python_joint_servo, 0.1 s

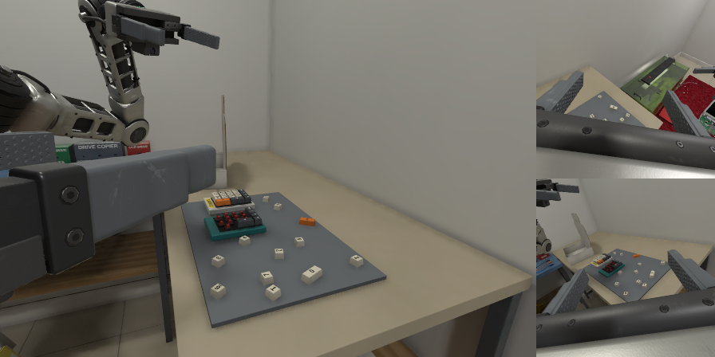R joints 16 18 16 138 -92 80 -21, 374 -127 265, 44 89 -7, 90 -45 0, 110. L joints 47 63 9 140 -93 78 22, 372 207 384, 80 -53 -29, -58 -81 -10, 110. Torso joints 337. Camera 449 -287 299, 10 95 -28, 99 -10 2
right.servo_j([0.275, 0.322, 0.278, 2.404, -1.609, 1.395, -0.360])
right.gripper.move(0.110)
left.servo_j([0.828, 1.108, 0.149, 2.439, -1.628, 1.355, 0.391])
left.gripper.move(0.110)
torso.move(0.337)

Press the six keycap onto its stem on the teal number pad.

pass
